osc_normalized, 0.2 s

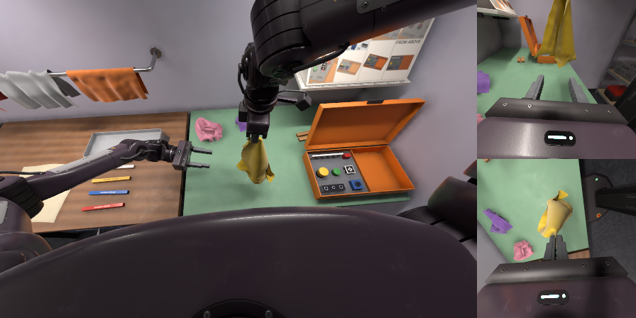R 381 -78 338, 0 0 -100, -98 21 0, 2. L 424 85 157, -19 -98 -12, -98 19 0, 50. Base. Head -6 62. Camera 120 -5 710, 47 -5 -88, -10 -99 0

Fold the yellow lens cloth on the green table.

[0.001, -0.003, -0.007, -0.006, 0.001, 0.207, 1.00, 0.015, -0.022, 0.009, 0.000, 0.000, 0.000, 0.09, 0.000, 0.000, 0.000, 0.000, 0.000]
